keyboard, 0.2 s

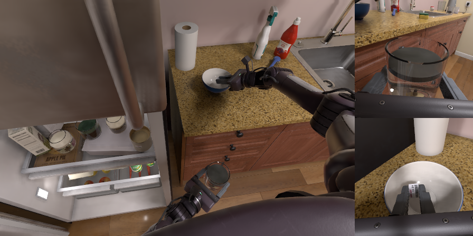R 202 605 669, -68 50 54, 63 0 78, 17. L 147 698 239, 70 22 68, 70 0 -71, 82. Camera 876, 0 81 59, 100 0 0

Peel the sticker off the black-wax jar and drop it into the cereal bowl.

R> d1 x1 L> d1 s1 x10
